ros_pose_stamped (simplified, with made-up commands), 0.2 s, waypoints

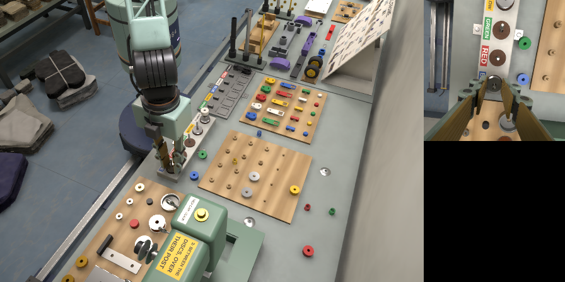R 474 -607 838, 0 0 -100, 100 -2 0, 31. Base. Camera 817 -1062 1590, -27 59 -76, 91 42 0
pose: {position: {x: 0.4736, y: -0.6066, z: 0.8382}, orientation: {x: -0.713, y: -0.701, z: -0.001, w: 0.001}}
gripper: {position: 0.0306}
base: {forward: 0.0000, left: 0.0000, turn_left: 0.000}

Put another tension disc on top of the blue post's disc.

pose: {position: {x: 0.4736, y: -0.6066, z: 0.8352}, orientation: {x: -0.713, y: -0.701, z: 0.000, w: -0.001}}
gripper: {position: 0.0252}
